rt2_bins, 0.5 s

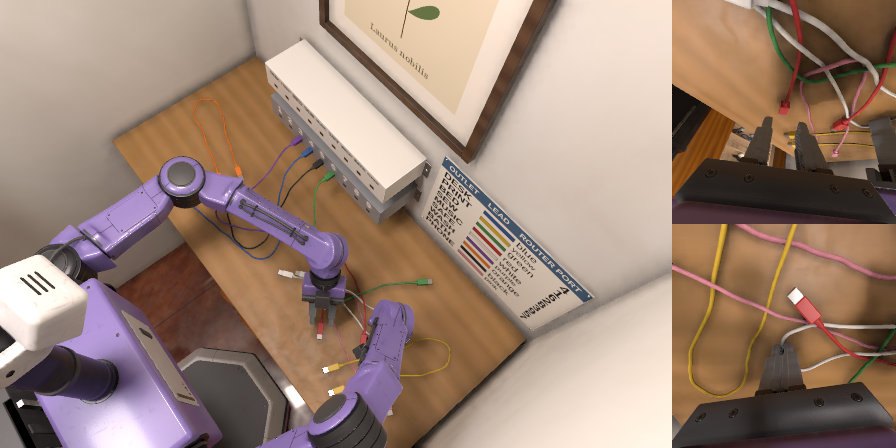R 551 -204 16, 10 2 -99, -18 98 0, 4. L 440 -82 62, -35 -35 -87, 72 -70 -1, 33. Base. Camera 290 -302 1220, 26 31 -91, 78 -63 1

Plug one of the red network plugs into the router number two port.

0 128 128 128 128 128 128 255 123 126 111 154 101 121 166 128 128 128
